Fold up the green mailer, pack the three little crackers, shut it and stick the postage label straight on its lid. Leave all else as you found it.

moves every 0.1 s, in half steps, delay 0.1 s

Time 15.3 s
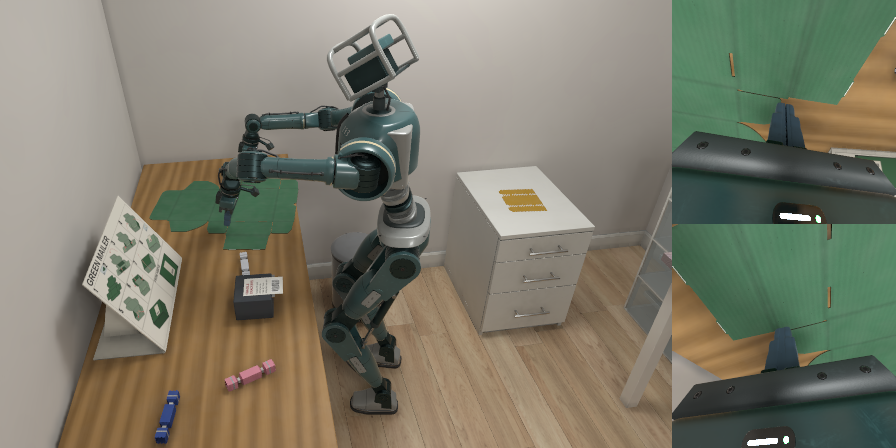C533 R402762748481598500496499400000e488708756 L397761647480598501495500400000e438672588

R463504520 L466506489
R487502509 L489502497
hold
hold
hold
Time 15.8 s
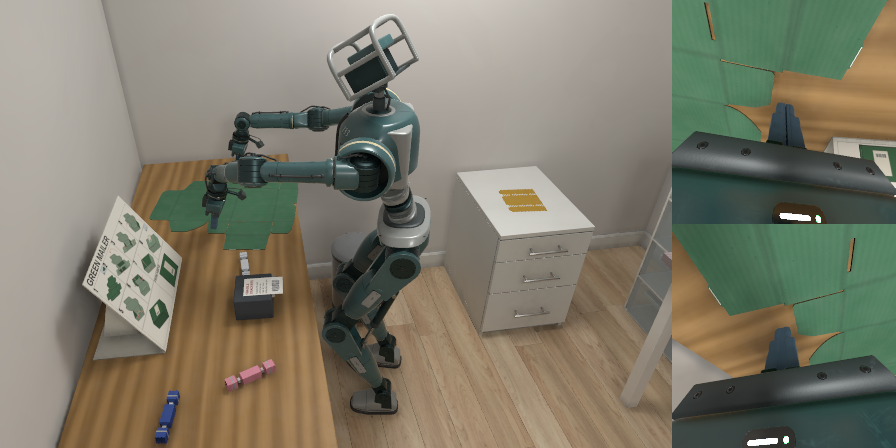C533 R393762753479598500497500400000e480706749 L388762644479598500496499400000e438675588

hold
hold
hold
L499500503
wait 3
R495522496500498500500 L505524504502496499500e498512513
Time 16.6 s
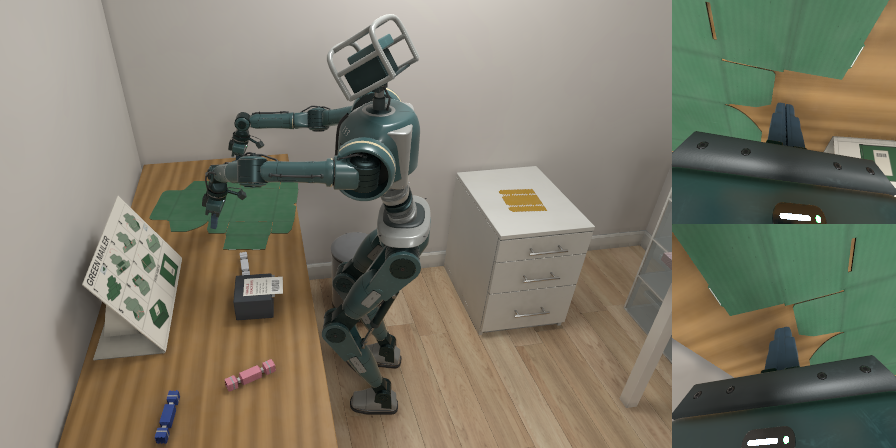C533 R393762753479598501497500400000e480706749 L388762644479598500496499400000e438675589

R490542494500496500500 L508546510e499522519
R489544492500496500500 L506548511500496500500
R493530495 L505532509
R498518496 L503520505
R499514498 L501516502
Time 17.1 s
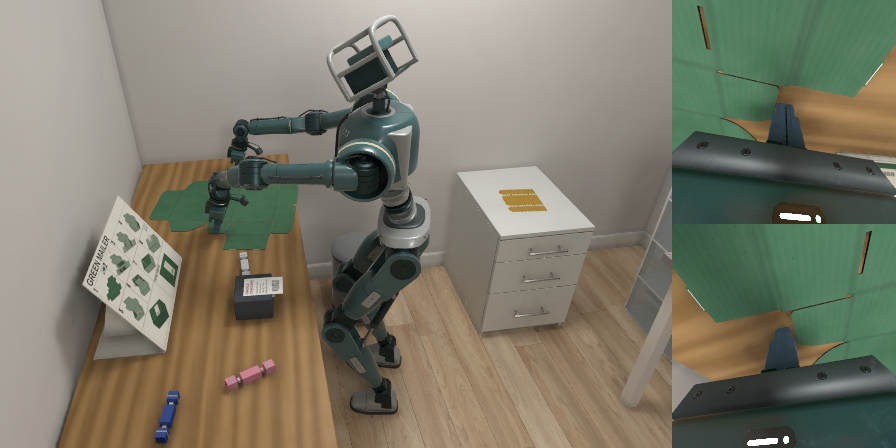C533 R391771751479598500499500400000e477708745 L390770646479598500499500400000e438680593

R501514497 L499514503
R501512497 L499512503
L499512503502500499500
hold
hold
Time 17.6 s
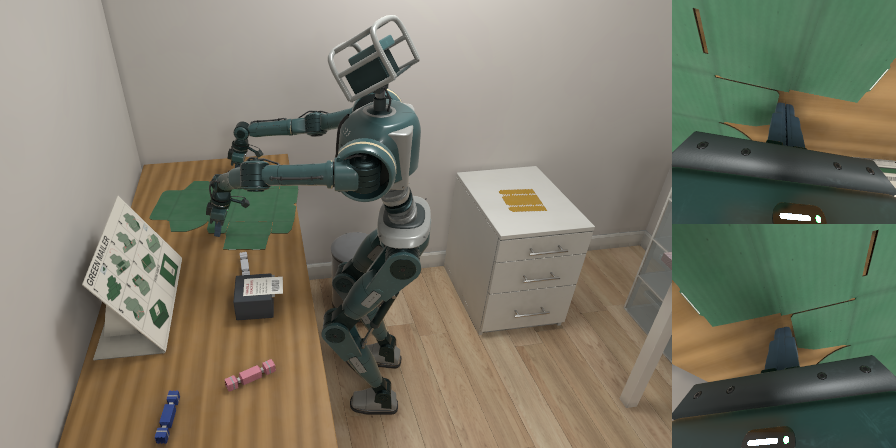C533 R391772751478598501499500400000e477709744 L390772646479598500499500400000e438681593

R501508490 L500508509
R503506485e504498503 L502506515
R502504483 L502504517
R500500488 L502500515
R499486487 L502486512
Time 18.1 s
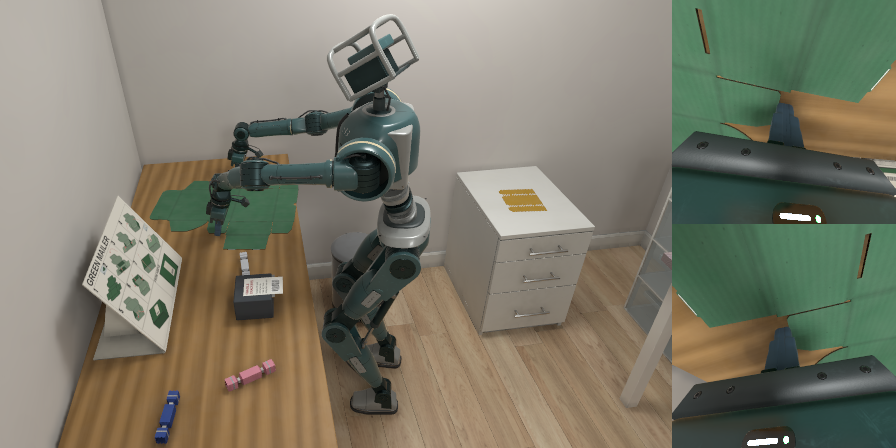C533 R391772750479598502498501400000e477708745 L390772647479598499499499400000e439681594

R498468485 L502468515
R498448476 L502448524
R498446471 L502446529
R497474490 L503474510
R499510519 L502510483
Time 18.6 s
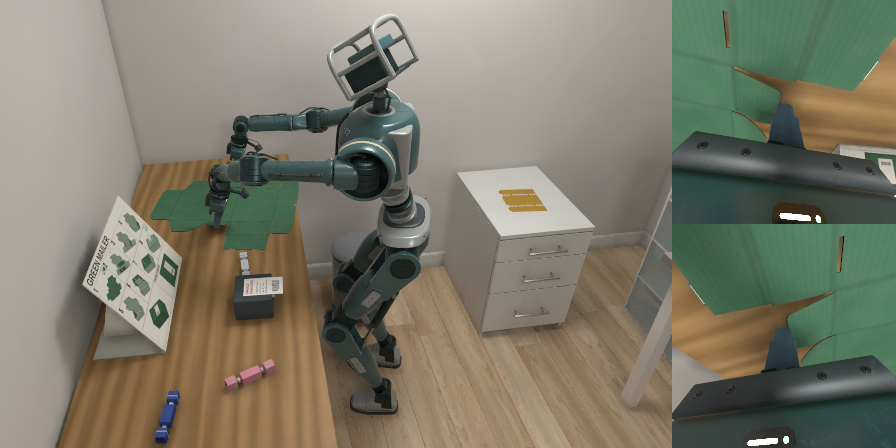C533 R392763748479598502498501400000e478706748 L390763649479598499499499400000e438676594

R499538528 L500538470
R500550521 L500548479e500520496
R499540498 L500540500
R499518482498500501500 L499518519
R499494473491498500500 L501494527507502501500
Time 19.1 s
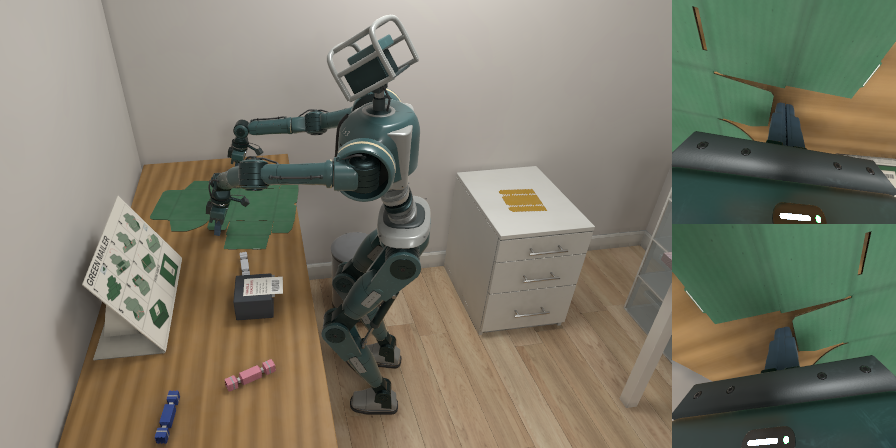C533 R391771751479598500499500400000e477708745 L390771646479598501499500400000e438680592

R501478472482496501500 L500478530519504501500
R498466463470492500500 L501464538532506500500
R496462452462490501500 L503460546538510499500
R496468443459490500500 L504464557540512498500
R496478436463490500500 L504474564538510499500
